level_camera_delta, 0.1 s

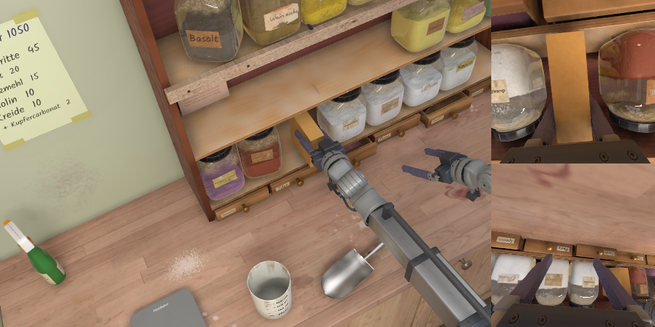R 336 1110 866, -52 50 69, -80 0 -60, 80. L 37 1021 932, -40 13 91, -92 0 -40, 42. Camera 1184, -10 77 63, 99 13 0

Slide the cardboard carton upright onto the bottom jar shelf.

R500500500500500500500 L486504532498498499497
